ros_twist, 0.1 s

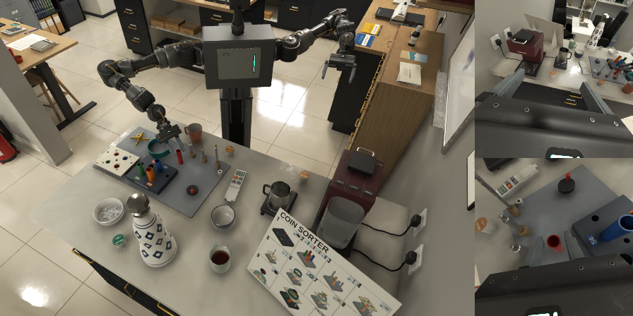R 493 -317 91, 57 43 -71, 60 -80 0, 40. L 338 432 362, 84 -41 -36, -46 -88 -8, 110. Base. Camera 1453 -108 1090, -67 5 -74, 8 100 0

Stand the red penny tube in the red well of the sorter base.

right_twist: {linear: {x: 0.000, y: 0.000, z: 0.000}, angular: {x: 0.00, y: 0.00, z: 0.00}}
right_gripper: {position: 0.000}
left_twist: {linear: {x: 0.000, y: 0.000, z: 0.000}, angular: {x: 0.00, y: 0.00, z: 0.00}}
left_gripper: {position: 0.110}
cmd_vel: {linear: {x: 0.000, y: 0.000}, angular: {z: 0.00}}
